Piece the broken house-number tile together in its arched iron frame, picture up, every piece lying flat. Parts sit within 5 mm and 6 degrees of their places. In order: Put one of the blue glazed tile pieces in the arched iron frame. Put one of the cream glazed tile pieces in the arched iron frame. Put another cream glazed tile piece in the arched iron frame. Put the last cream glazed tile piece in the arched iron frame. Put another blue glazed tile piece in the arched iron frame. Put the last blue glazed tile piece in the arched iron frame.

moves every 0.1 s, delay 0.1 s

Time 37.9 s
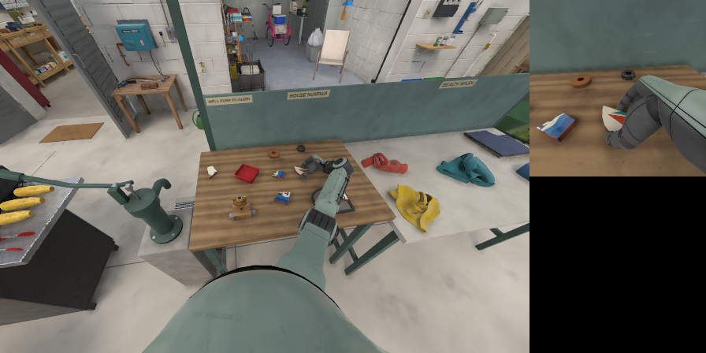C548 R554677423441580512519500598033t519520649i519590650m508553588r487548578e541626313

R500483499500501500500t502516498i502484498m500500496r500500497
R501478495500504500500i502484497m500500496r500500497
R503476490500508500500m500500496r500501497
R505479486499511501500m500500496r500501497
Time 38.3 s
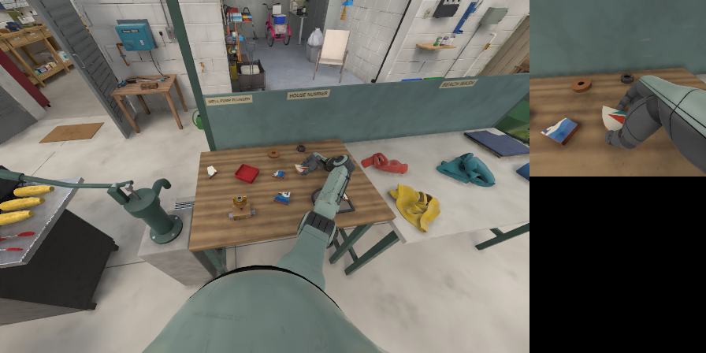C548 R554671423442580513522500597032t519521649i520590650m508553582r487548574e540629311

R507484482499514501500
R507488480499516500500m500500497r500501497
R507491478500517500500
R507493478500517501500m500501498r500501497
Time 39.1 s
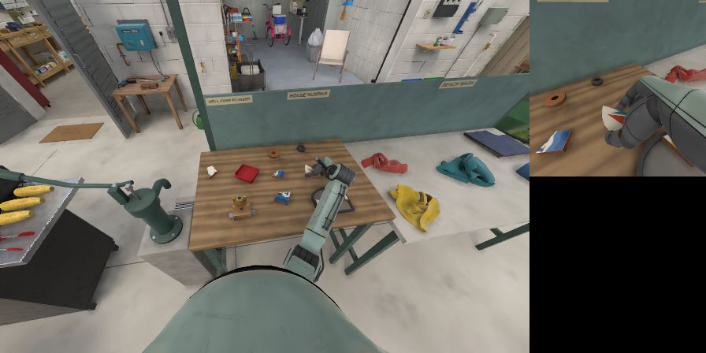C548 R560661406454580538565501576032t519520649i520589650m508554576r486551568e528649291

R507499479500517501500
R507501479499518500500
R507502479499518500500
R506503480499517500500
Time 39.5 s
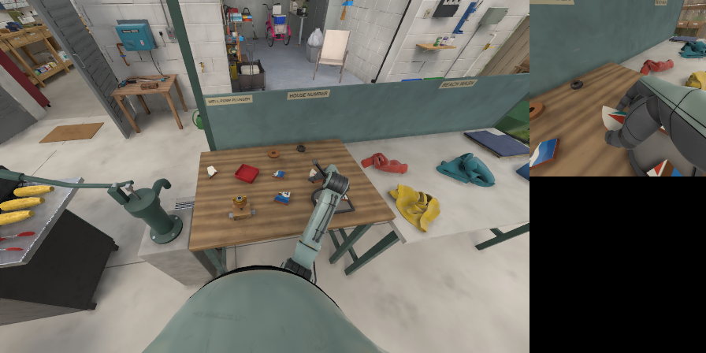C548 R564660397465580549583502556032t519520649i520589650m508554576r486552568e522655283

R506504480499517500500
R507505480499517500500
R507508480499517500500
R506510481500517500500
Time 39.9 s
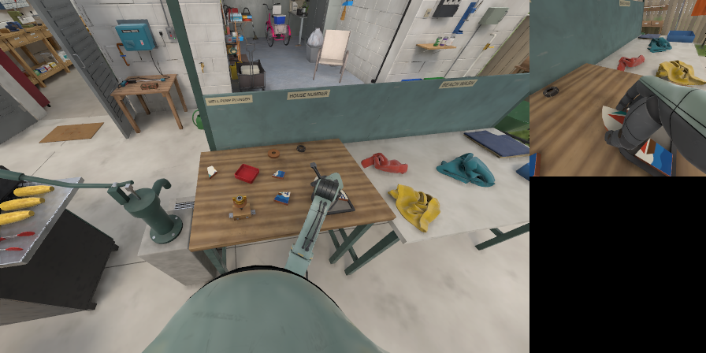C548 R568662388479580556595503532032t519520649i520589650m508554576r486552568e517659276

R505511484500515500500
R503513488499511500500
R502513493499506500500
R501511497500503500500
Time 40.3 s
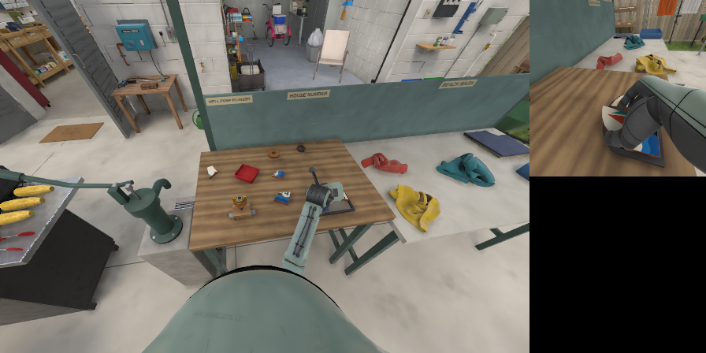C548 R571666381491580559599503510032t519520649i520589650m508554576r486552568e513661271

R501505499
hold
hold
R499501499499501501500
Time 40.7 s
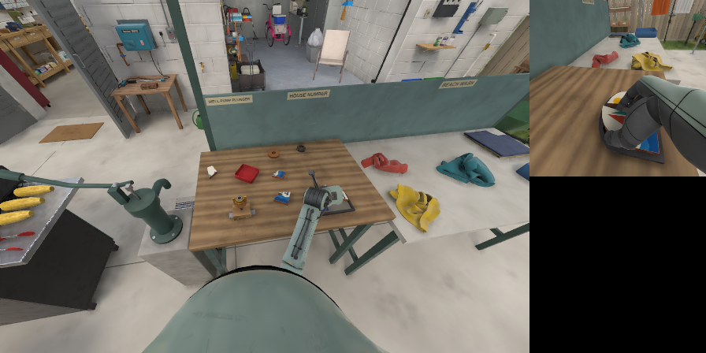C548 R571669380493580560600503507032t519520649i520589650m508554576r486552568e512661270

R499504499499502502500
R499508500
R499511500500501501500
R499510500
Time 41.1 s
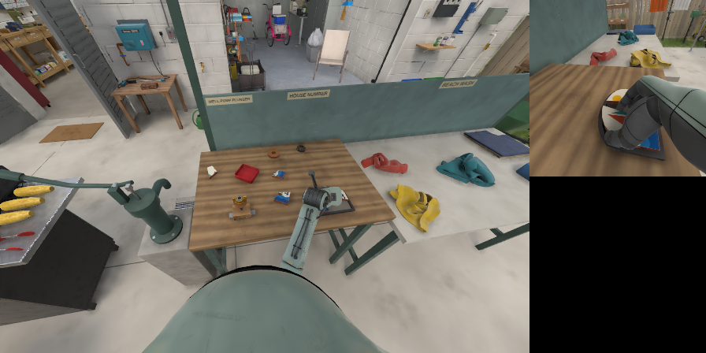C548 R571672380493580559600505505032t519520649i520589650m508554576r486552568e512661270

R499507500
R497504500
R495501500
R496500500
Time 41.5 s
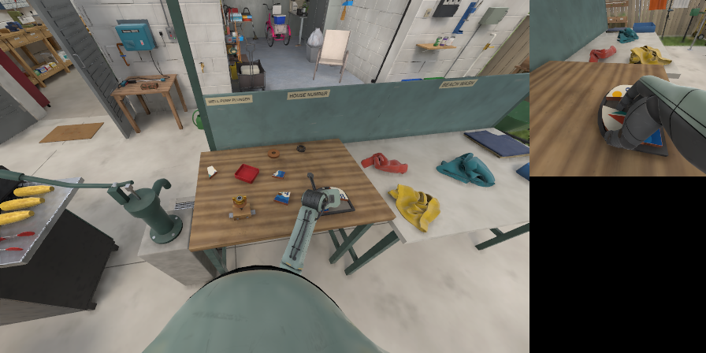C548 R570675380492580559600506505032t519520649i520589650m508554576r486552568e511662269

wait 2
Rt501508499i500492499
Rt500501500i500500501
Rt500499500i500501500
hold
Rt500499500i500500499
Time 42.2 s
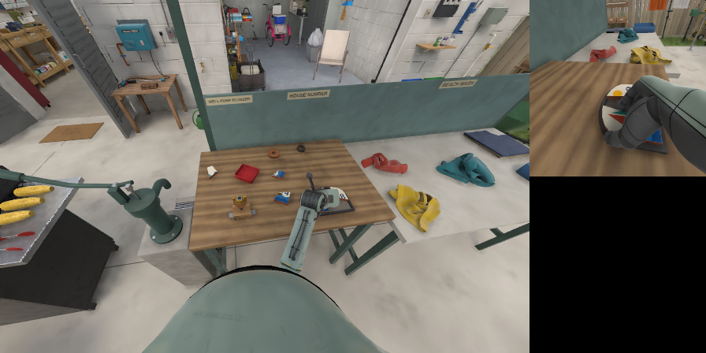C548 R569675380493580559600505505034t519519649i520591651m508554576r486552568e510662269

Rt500499500i500501500
Rt500495500i500505500m500500501r500500501
Rt500492500i500509500m500499506r500498505
Rt500490500i500511500m500500507r500499506
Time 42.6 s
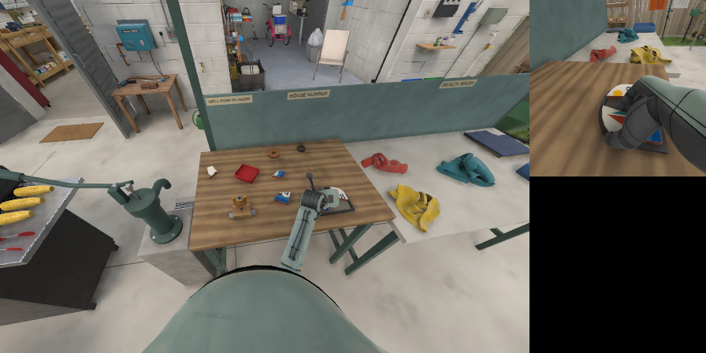C548 R569675380493580559600506505037t519517649i520593650m508554576r486552568e510662269

Rt500490500i500511500m500500507r500499506
Rt500492500i500508500m500500507r500499506
Ri500505500m500499506r500498505
Rr500498504
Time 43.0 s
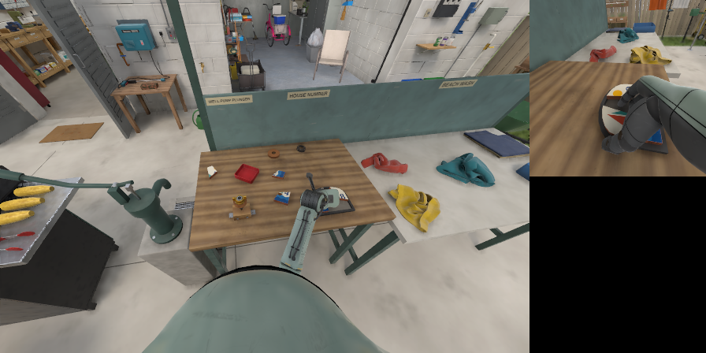C548 R569675380493580559600506505055t519506649i520606650m508553585r487550575e510662268

hold
Rm500500501
hold
R500495500
R500486500
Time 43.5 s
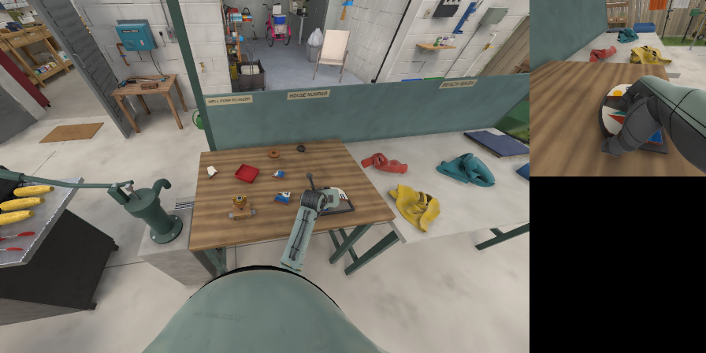C548 R569675380493580559600506505058t519503649i520608650m508553589r487548579e510662268

R493479502500497499500
R480476507499491499500
R469478511498486500500
R462483513497483500500
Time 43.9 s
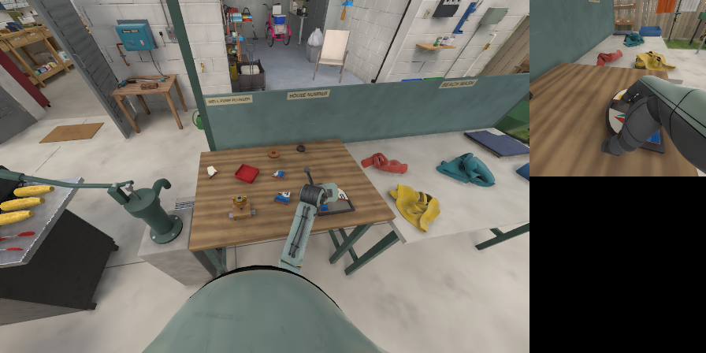C548 R563665382488581558599505514058t519503649i520608650m508553590r487548579e511661271

R460488514497481499500
R459491515498481499500
R459494515498481499500
R459494515498481499500
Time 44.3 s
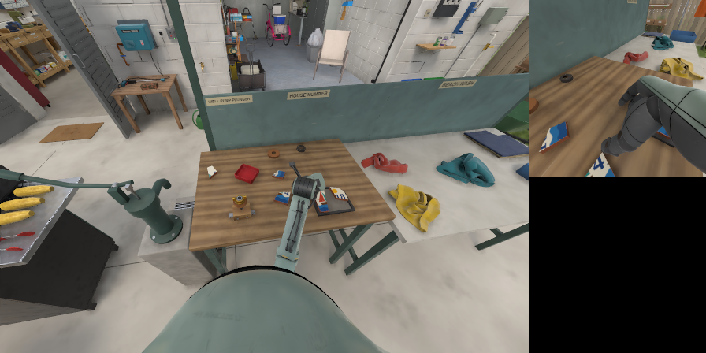C548 R545661388475583549592504540058t519503649i520608650m508553590r487548579e510660275

R459495515499481499500
R459496514499481499500
R458497514498482499500
R459497515498482499500
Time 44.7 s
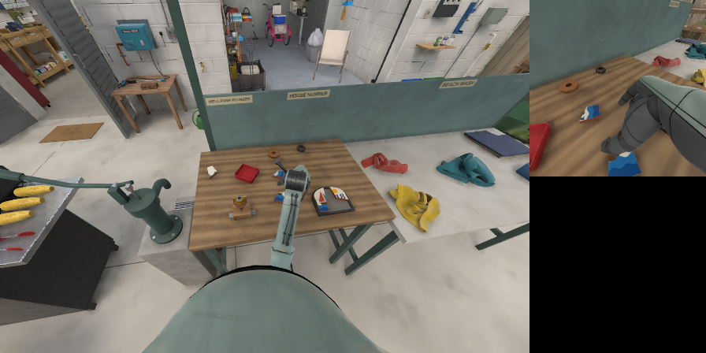C548 R526659394465585538577503564058t519503649i520608650m508553590r487548579e509659279

R459498515499481499500
R459498515499481499500
R459498514499482498500
R458498515500482498500
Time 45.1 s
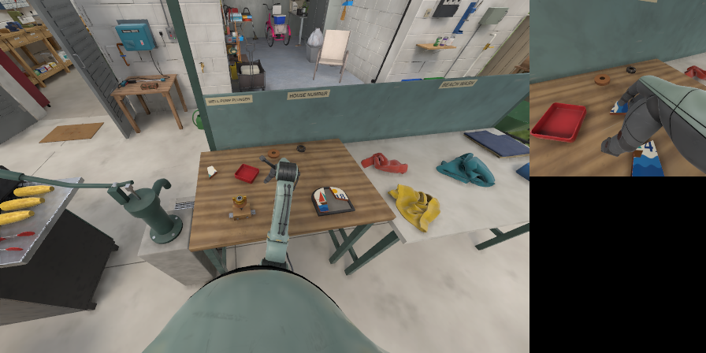C548 R508658400458587525556503583058t519503649i520608650m508553590r487548579e507656286

R458499515500482498500
R458500515500482498500
R458500515500482498500
R458500515500482498500
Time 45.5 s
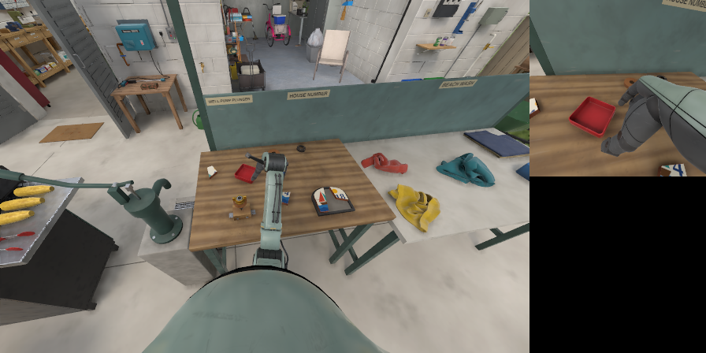C548 R489658406456589512531502595058t519503649i520608650m508553590r487548579e504652294

R458500515500482498500
R458501515500482498500
R458502515500482499500
R458503515501482499500
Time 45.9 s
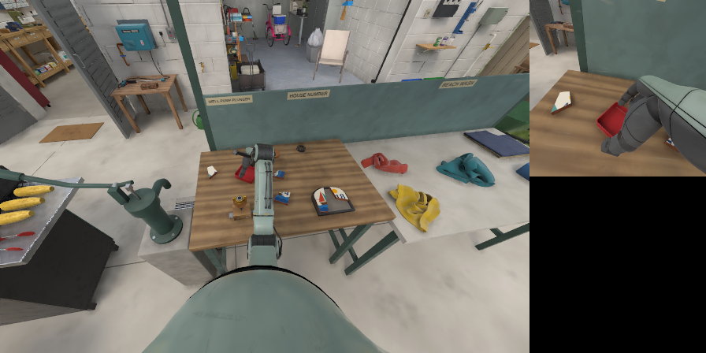C548 R470658412458591500503502600058t519503649i520608650m508553590r487548579e499646303

R458503515501482498500
R457503514501482498500
R457504514502482498500
R458505515502482498500
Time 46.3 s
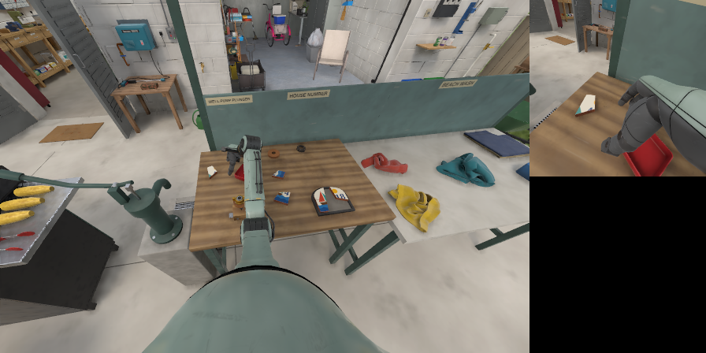C548 R451660418462592489475502597058t519503649i520608650m508553590r487548579e493638314

R460506514502483498500
R465507512502485499500
R468508511502487499500
R472509510502489499500
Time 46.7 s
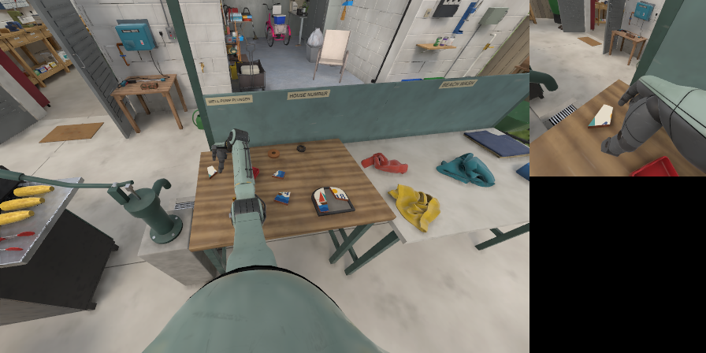C548 R435663423469593482451501587058t519503649i520608650m508553590r487548579e486625324

R477510509502491499500
R484511506501494500500
R491511504501496500500
R497508502
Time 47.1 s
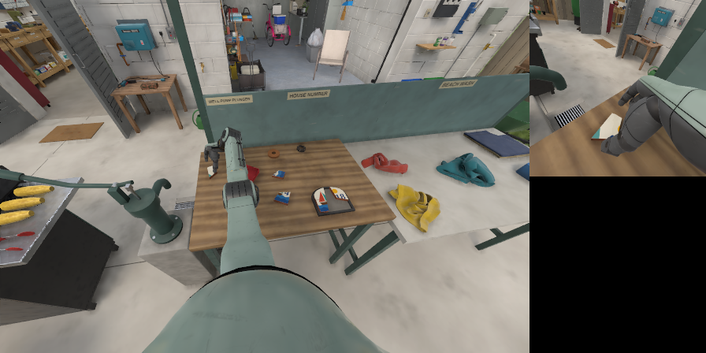C548 R425668426473594479440501580058t519503649i520608650m508553590r487548579e481612332

hold
hold
R500501500
R500507500
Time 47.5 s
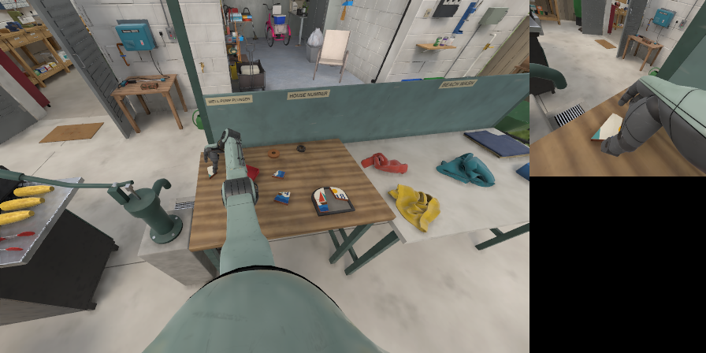C548 R425669426473594479440500580058t519503649i520608650m508553590r487548579e480610333

R500513500
R500515500
R500514500
R500510500
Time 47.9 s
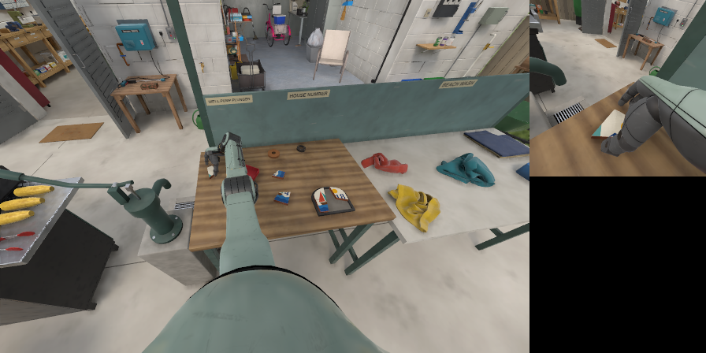C548 R425674426473594479440500580058t519503649i520608650m508553590r487548579e480608334

R500506500
hold
hold
hold
hold
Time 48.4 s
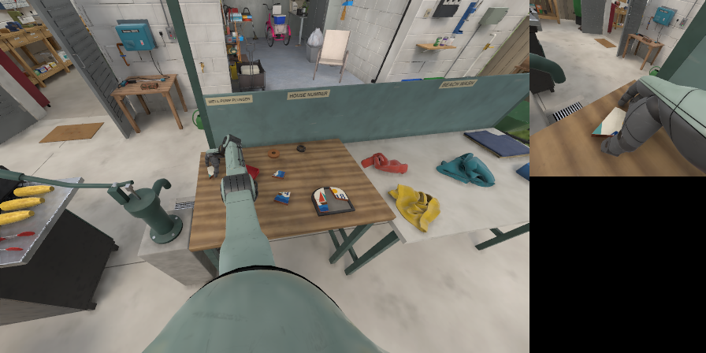C548 R425677426473594479440500580058t519503649i520608650m508553590r487548579e480607334

Rt500503500i500497500
Rt500504500i500495500
Rt500504500
Rt500504500i500495500
Rt500504500i500495500
Rt500504500i500495500
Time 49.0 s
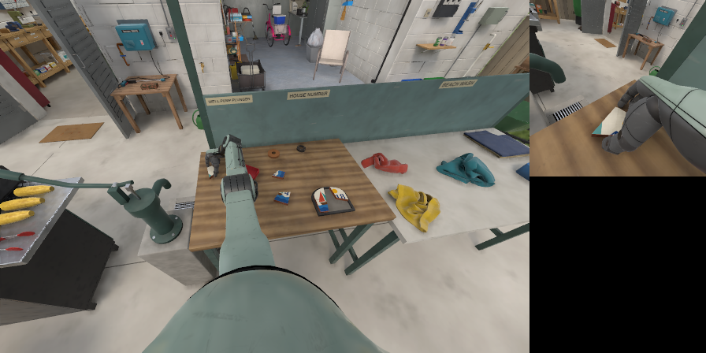C548 R425677426473594479440500580050t519508649i520602650m508553590r487548579e480607334

Rt500504500i500495500
Rt500504500i500495500
Rt500504500i500495500
Rt501500500i500499500
Rt500506500i500494500m500500499r500500499
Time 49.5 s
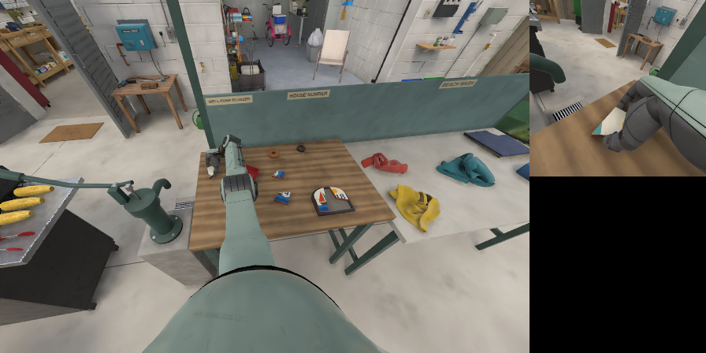C548 R425677426473594479440500580043t519512649i520596650m508553590r487548579e480607334

Rt501512499i501489499m500499496r500500497
Rt500516498i501485498r500500496
Rm500500496
R500495501t501517498i502483498m500500496r500500497
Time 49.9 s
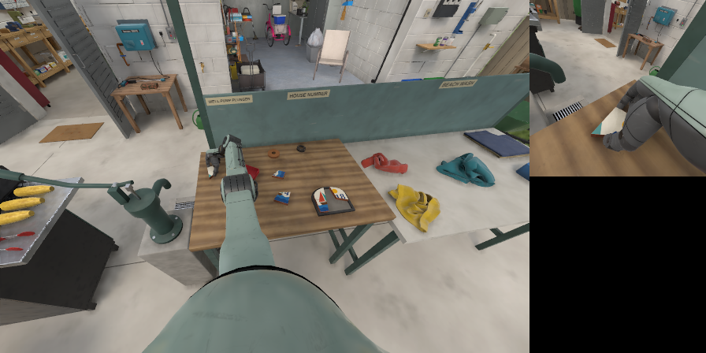C548 R425677426473594479440500580041t519514649i519595650m508552586r487548576e480607334

R500486500i502484498m500500496r500500497
R505480499t501517499m500500496r500500497
R514480496500501500500m500500496r500501497
R521481494500502500500m500500496r500501497
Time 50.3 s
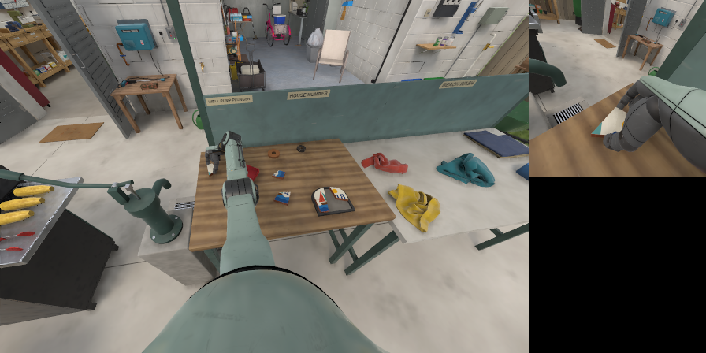C548 R426671426473594480440500580041t519514648i519595650m508552581r487548572e481610333

R527484492499502500500
R536486490499502501500m500501497r500501497
R544488488500503501500
R549490486500503500500
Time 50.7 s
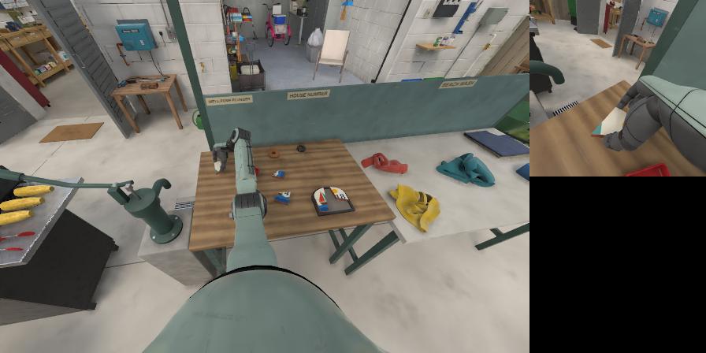C548 R440664422472594481443499582041t519514649i519595650m508553577r487550569e487621327

R552491485500503500500m500501499r500502499
R553493485499503500500
R554494485499503500500
R554495485499504501500
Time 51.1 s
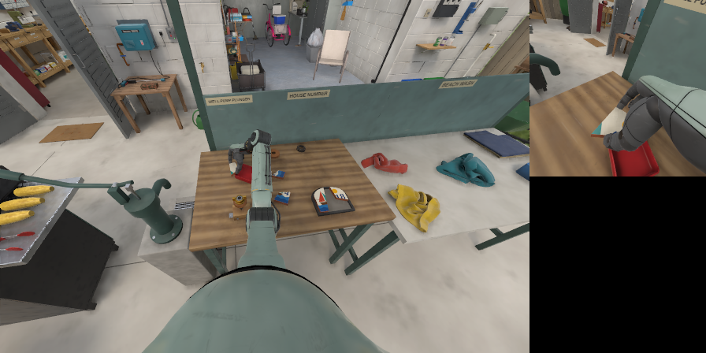C548 R462660416470594484448499585041t519514649i519595650m508554576r486552567e498631320

R554496485500504501500
R554497485500503500500
R554498486499503500500
R554498486499503500500
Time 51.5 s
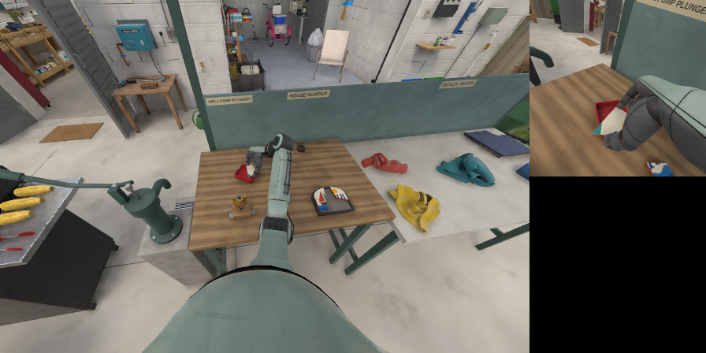C548 R486658409469594486453498588041t519514649i519595650m508554576r487552567e509637314

R554499485500503500500
R554499485500504500500
R554499485500504500500
R553500485500503500500
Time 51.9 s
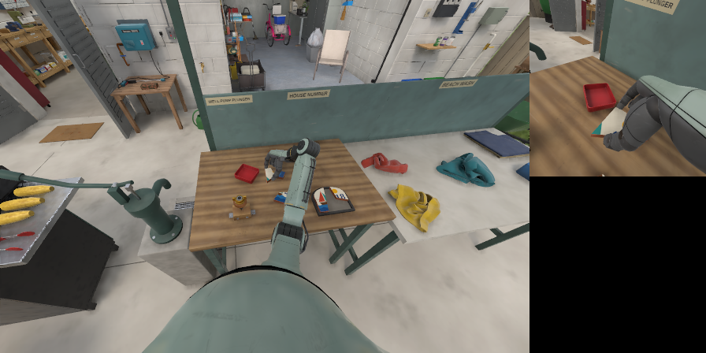C548 R510658403467594488459497591041t519514649i519595650m508554576r487552567e519640309

R553501485500503500500
R553502486500504500500
R553502485500504500500
R553502485500504500500
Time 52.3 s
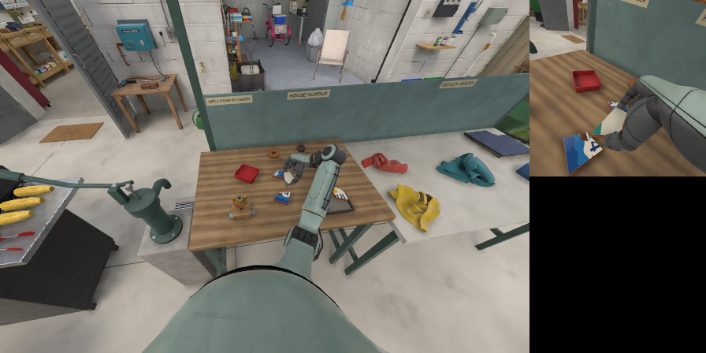C548 R533659396466594491464496593041t519514649i519595650m508554576r487552567e530640305

R553503485500504499500
R553504485500504499500
R553506485500503500500
R552508485500503500500
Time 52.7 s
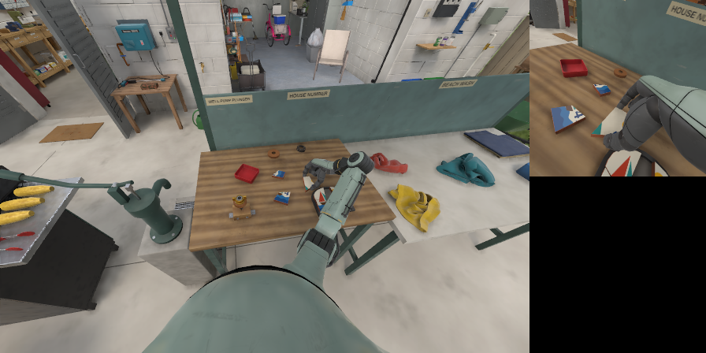C548 R557660390466594493470496595041t519514649i519595650m508554576r487552567e540637301

R550509486500504499500
R545511488500504499500
R537512490500503499500
R523513493
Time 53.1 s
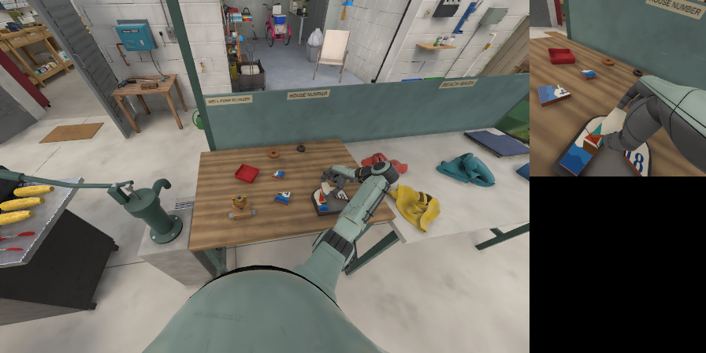C548 R578665384465594495475496597041t519514649i519595650m508554576r487552567e551633298

R512511497500501499500
R504506499
Rt500517498
hold
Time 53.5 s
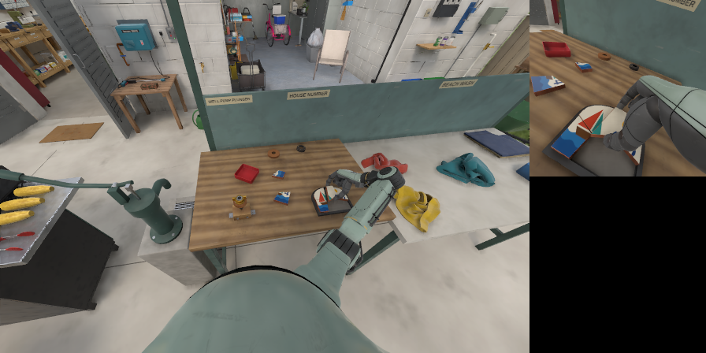C548 R583669383466594496476496597041t519514649i519595650m508554576r487552567e554631297

hold
R499502502499499500500
R498505504
R498509504499499500500
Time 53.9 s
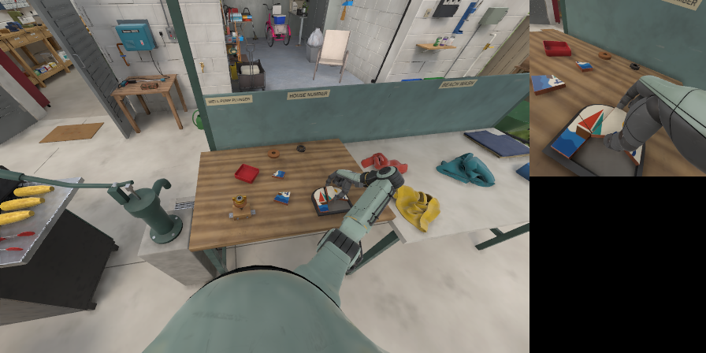C548 R582670383466594494475497597041t519514649i519595650m508554576r487552567e554631298

R499511502
R500509500
R500507500
R499504504
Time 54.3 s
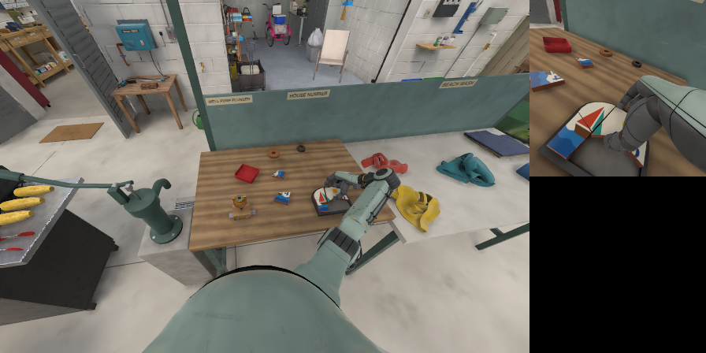C548 R582674384466594494474497597041t519514649i519595650m508554576r487552567e554630299

R498501508
R499500506
hold
hold
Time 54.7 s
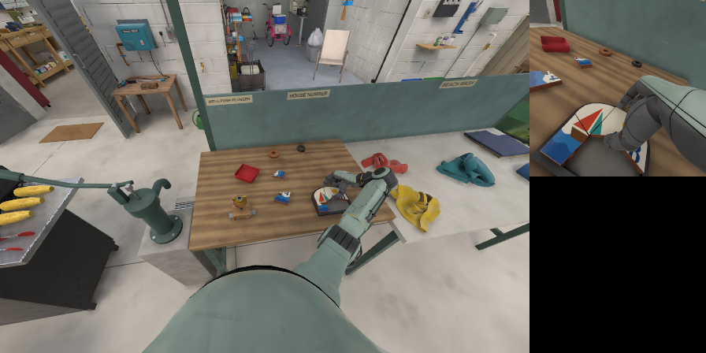C548 R582675386466594493474497597041t519514649i519595650m508554576r487552567e554629300

Rt501513499i502488499
Rt500504500i500496500
Rt500499500i499500500
Ri500501500
Rt500499500
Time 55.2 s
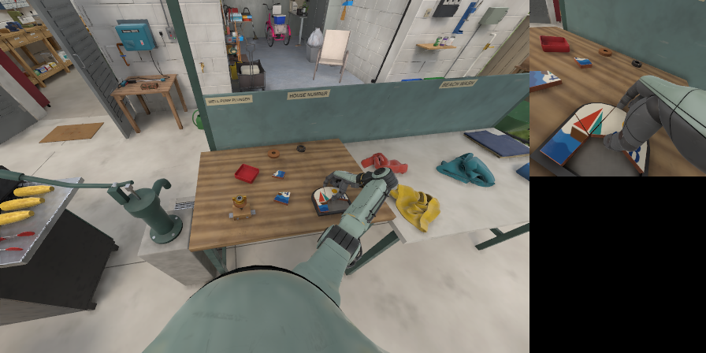C548 R582675386466594494474497597043t519513649i519596650m508554576r487552567e554629300

Rt500499500i501501500
Rt500497500i500502500
Rt500494500i500508500m500499504r500498503
Rt501496500i500507500m500499507r500497507
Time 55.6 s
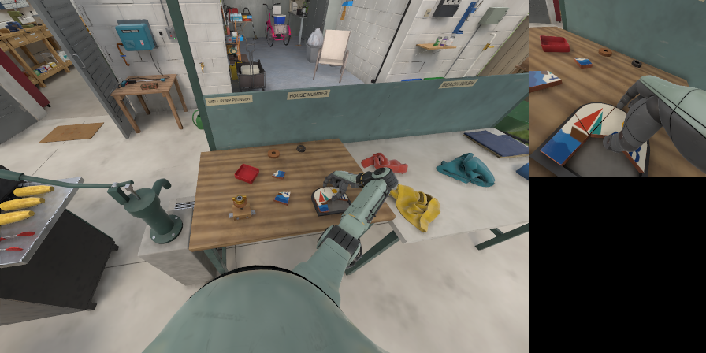C548 R582675386466594494474497597046t519511649i520598650m508554576r487552567e554629300

Rt501499500m500501508r500497508
Ri500501500m500500507r500498507
Rm500500506r500500505
R500498500m500499505r500500504
